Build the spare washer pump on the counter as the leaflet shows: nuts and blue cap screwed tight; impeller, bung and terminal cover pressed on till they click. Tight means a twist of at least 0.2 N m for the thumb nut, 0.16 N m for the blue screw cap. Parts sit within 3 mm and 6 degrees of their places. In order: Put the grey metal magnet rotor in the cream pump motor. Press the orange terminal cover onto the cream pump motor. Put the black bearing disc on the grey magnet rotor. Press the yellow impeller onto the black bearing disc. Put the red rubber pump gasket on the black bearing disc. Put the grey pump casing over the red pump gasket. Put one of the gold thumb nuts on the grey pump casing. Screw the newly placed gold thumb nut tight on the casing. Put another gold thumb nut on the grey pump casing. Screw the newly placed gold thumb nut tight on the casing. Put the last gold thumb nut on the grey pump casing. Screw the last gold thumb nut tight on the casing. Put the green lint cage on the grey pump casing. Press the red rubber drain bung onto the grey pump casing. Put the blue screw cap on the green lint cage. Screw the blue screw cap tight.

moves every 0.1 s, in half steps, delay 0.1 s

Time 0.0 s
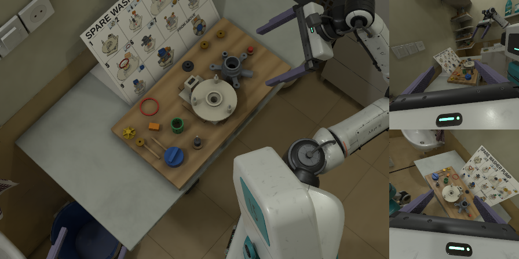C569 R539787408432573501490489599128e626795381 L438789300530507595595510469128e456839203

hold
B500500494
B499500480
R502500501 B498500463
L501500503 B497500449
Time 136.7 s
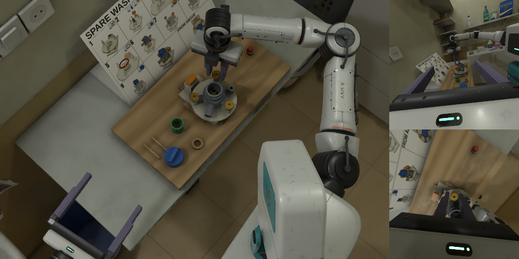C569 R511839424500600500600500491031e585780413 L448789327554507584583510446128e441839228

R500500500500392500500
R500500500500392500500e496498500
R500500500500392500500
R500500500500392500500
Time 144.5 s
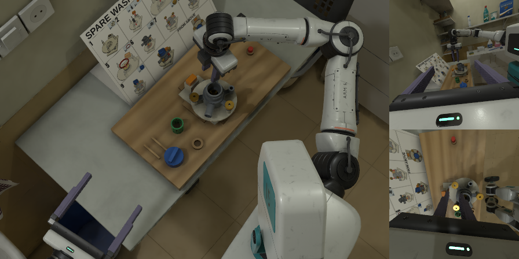C569 R503826416490599511568515428036e584774412 L448789327554507584583510446128e441839228

R448492445531416505500e486486498
R450498446533416504500
R452506447537418501500
R452516447538420498500
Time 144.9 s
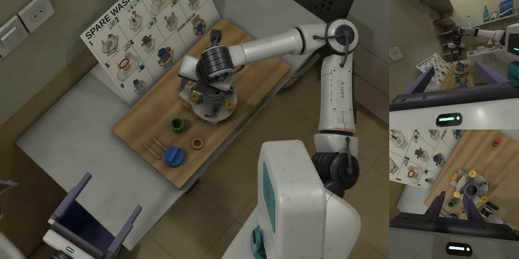C569 R491826403474593528596527498056e579772411 L448789327554507584583510446128e440839228

R453528450542422495500
R456542456545424492500e457498498
R467558465544432490500e461502500
R479568475538442489500e463510499
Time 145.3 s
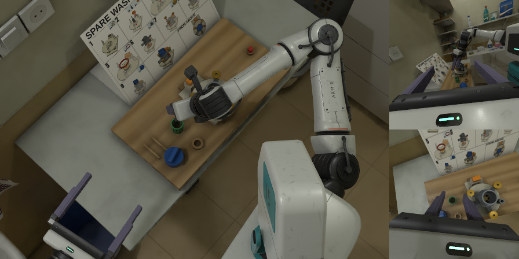C569 R482837394462584540582510556056e569772411 L448789327554507584583510446128e440839228

R489560486527458493500
R496546494518474495500
R499524497510488498500
R500508500
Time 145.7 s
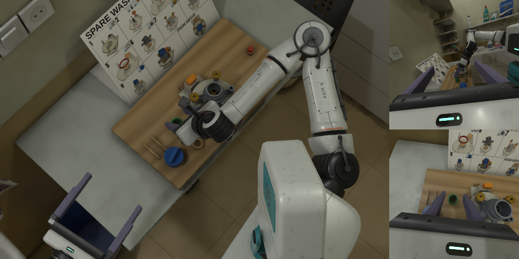C569 R481845393458580543571499570056e565775411 L448789327554507584583510446128e440839228

hold
R500500500
R500502500
R497516503
R496528505
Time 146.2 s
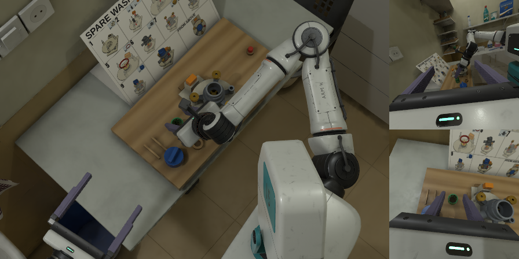C569 R481845393458580543572500570056e565776412 L448789327554507584583510446128e440839228

R494532504
R494528504
R497524503
R498518504
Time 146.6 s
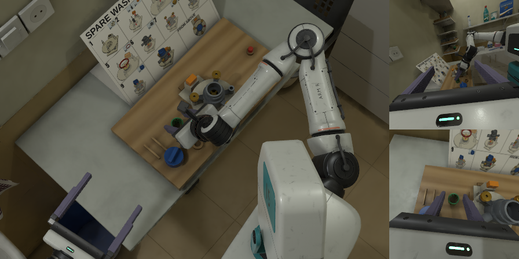C569 R479853394458580543572500570056e563779412 L448789327554507584583510446128e440839228

hold
R500502500
hold
R500500500498500499460
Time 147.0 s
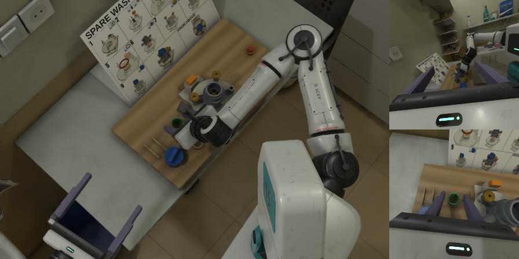C569 R479854394458580543572500570056e563780412 L448789327554507584583510446128e440839228

R500500500498500499460
R500498500500500500460
hold
R500500500
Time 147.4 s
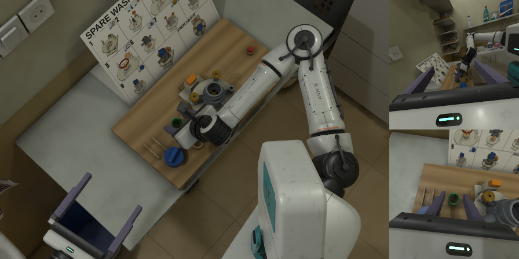C569 R479854394458580543572500570041e563780412 L448789327554507584583510446128e440839228

R500500500500500500460
hold
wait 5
R500480500
R502458501500498500500e516476499
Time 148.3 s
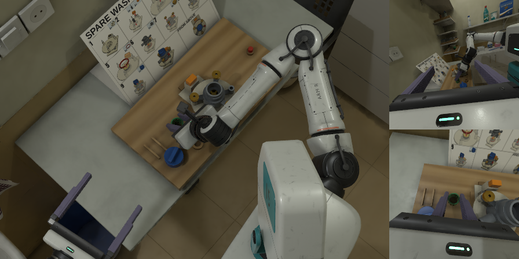C569 R479852394458580543572500570036e563779412 L448789327554507584583510446128e440839228

R504436502500494500500e529468498
R506422505500492500500e539466496
R514416508500490500500e553468496
R521414512500488500500
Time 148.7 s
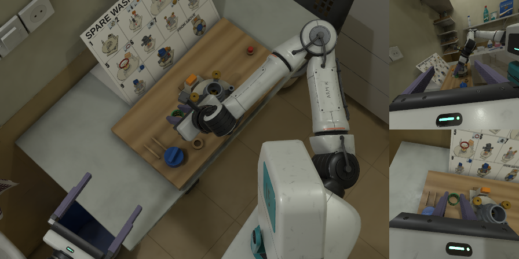C569 R481836395455580540567500574036e572772411 L448789327554507584583510446128e441839228

R532418521500486500500
R546430530500486500500
R561450539500486500500
R570470545501488498500
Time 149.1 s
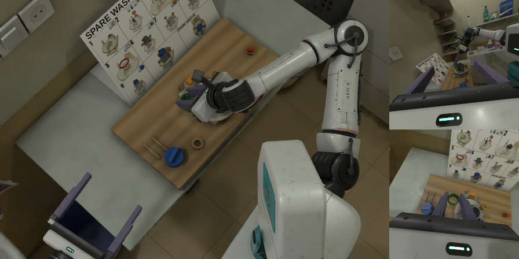C569 R491820401451580535559501581036e592774410 L448789327554507584583510446128e441839228

R568484544501490498500
R561494539500492500500
R546506530502494501500
R530514520
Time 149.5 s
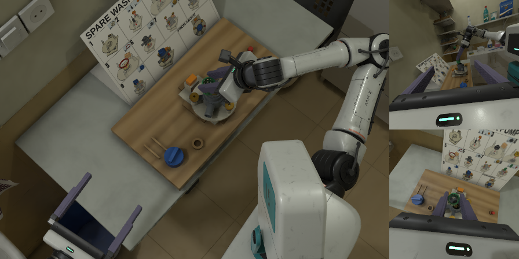C569 R505819410448579532553501585036e610785406 L448789327554507584583510446128e440839228

R515512511501500498500
hold
hold
hold
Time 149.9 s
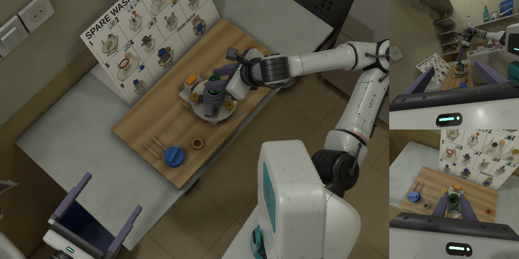C569 R507820411449580532553500585036e612787405 L448789327554507584583510446128e440839228

R499504497509500495500
R497510497518500489500
R495512496521500488500
R495510496520500489500
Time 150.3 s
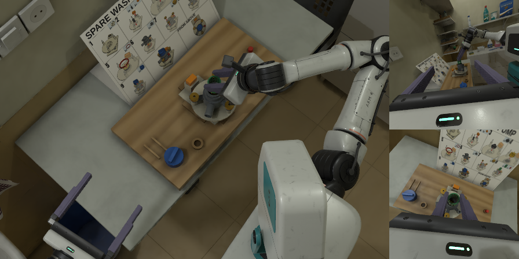C569 R506822410454579540552487584036e607784407 L448789327554507584583510446128e440839228

R499508497512500492500
R501508498
R498506495
R495502491e496488500
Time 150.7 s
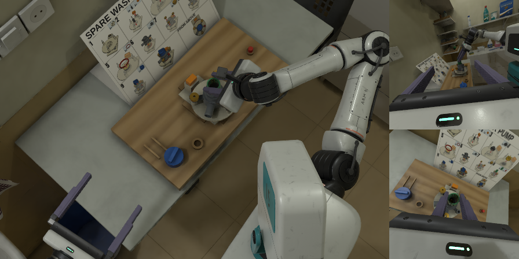C569 R506824409457578545552481583036e603782408 L448789327554508584583510446128e440839228

R494500493
R497502497
R498504499493498506500
R500506500488498508500
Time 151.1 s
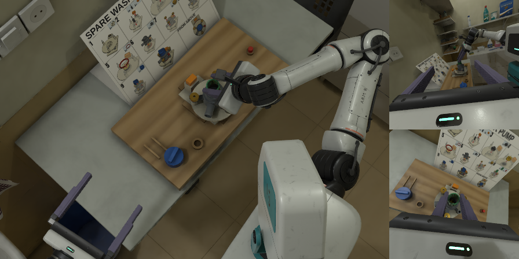C569 R506824410455578543552484584036e604781408 L448789327554507584583510446128e441839228

R501508503482500510500
R503508503482500511500
R503506503484500510500
R503502503486500507500
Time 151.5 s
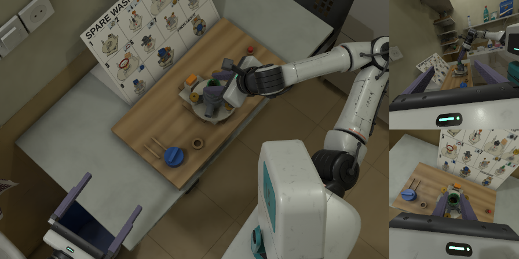C569 R506825410450580535553496585036e611787406 L448789327554507584583510446128e441839228

R501500503491500505500
hold
hold
hold
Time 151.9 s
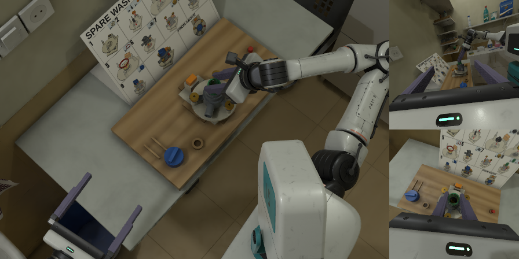C569 R506825411449580532553500585036e613788405 L448789327554507584583510446128e441839228

R500514500
R500526500
R500526500
R500520500
R500510500
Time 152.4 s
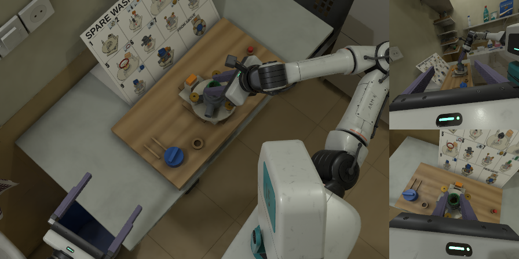C569 R506831411448580532553500585036e614790404 L448789327554507584583510446128e441839228

hold
hold
R500502500501500498513
hold
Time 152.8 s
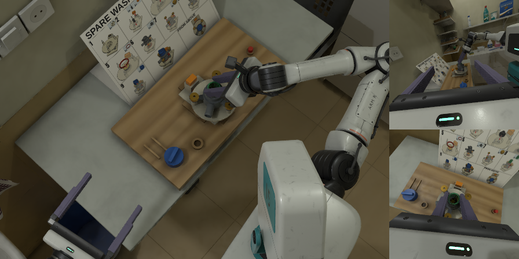C569 R506831411449580532553500585036e613790404 L448789327554507584583510446128e441839228

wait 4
R500500500
hold
hold
R503476503500502500500
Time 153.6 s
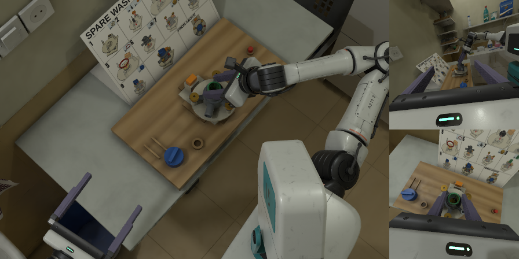C569 R506831411449580532553500585049e613790405 L448789327554507584583510446128e440839228

R508456512500504500500
R526462538500510500500
R547482566498516499485
R558508579498520499500
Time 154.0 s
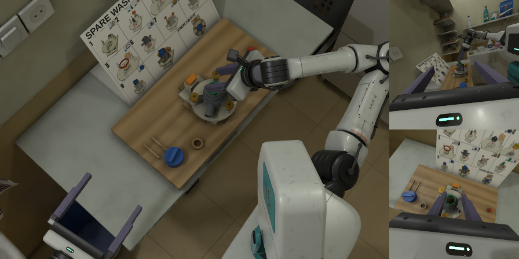C569 R511824417451580535557500582049e617791403 L448789327554507584583510446128e441839228

R559528582498522499500
R559540582501524498500
R559546582503526499500e530528474
R556550580502528501500e526528477
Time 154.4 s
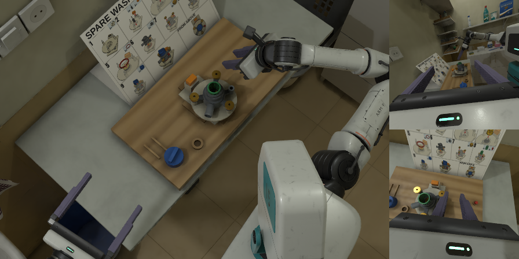C569 R526832437459581543572500569034e625798397 L448789327554507584583510446128e441839228

R553550577502526501500e523524480
R550554569502522501500
R544556558502518501500
R530550540502512501500
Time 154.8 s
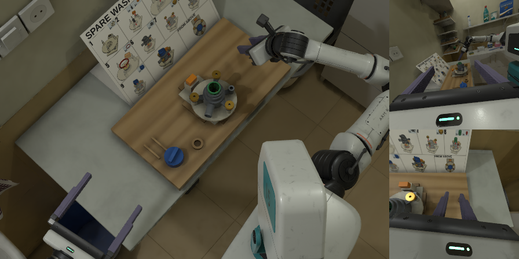C569 R536842451465580549582501557034e629802392 L448789327554507584583510446128e441839228

R516542523502506501500
R507524510
hold
hold
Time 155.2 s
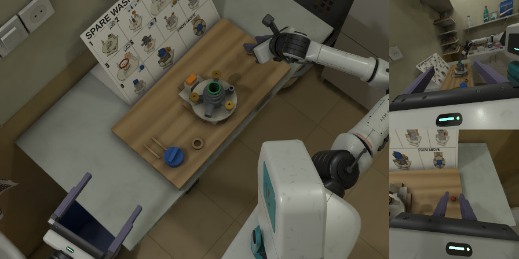C569 R539850455467579551584501554034e630803391 L448789327554507584583510446128e441839228

hold
hold
hold
R498498499
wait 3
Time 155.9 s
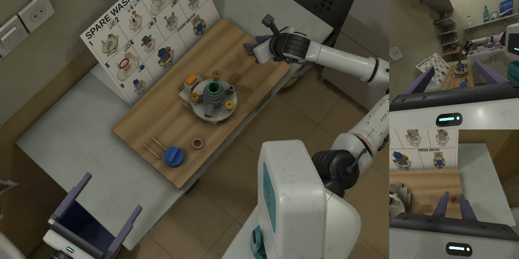C569 R539849455467579551584501554034e630803391 L448789327554507584583510446128e441839228

R497516503500502500500
R495530506
R495532506
R496528505
R497522503501500498500
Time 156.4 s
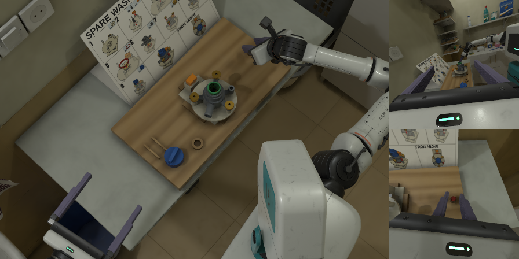C569 R538855456468579551585501553034e629801393 L448789327554507584583510446128e441839228

R498518504
hold
R500502500
hold
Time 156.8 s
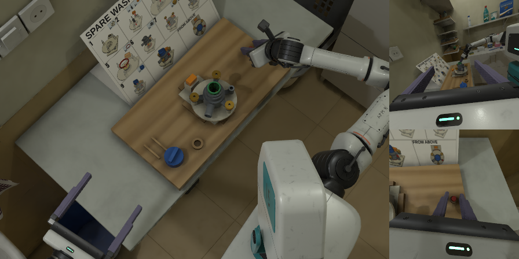C569 R538858457468580552585500553034e628801393 L448789327554507584583510446128e441839228

R500500500500500500466
hold
hold
hold
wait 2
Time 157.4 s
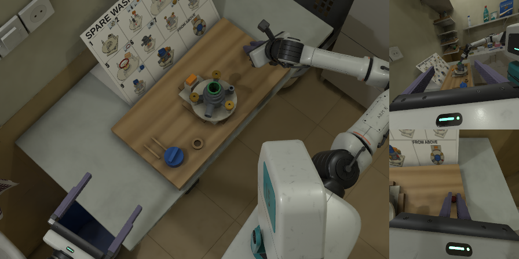C569 R538858457468580552585500553014e628801393 L448789327554507584583510446128e441839228

hold
hold
R497478497500496500500
R495456487498490499500
R483446461494474493500e500506500
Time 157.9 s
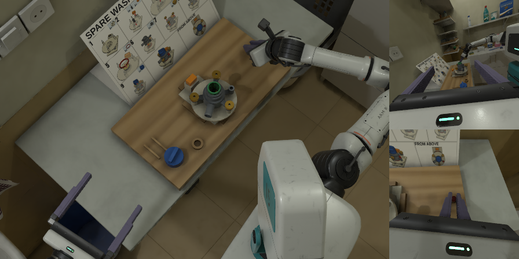C569 R537854456466580550583500556014e629801393 L448789327554508584583510446128e441839228

R473446435492454490500e494506504
R465446418492434490500e497502503
R462448410492420494500e493498506
R462450406494414499500e496498505
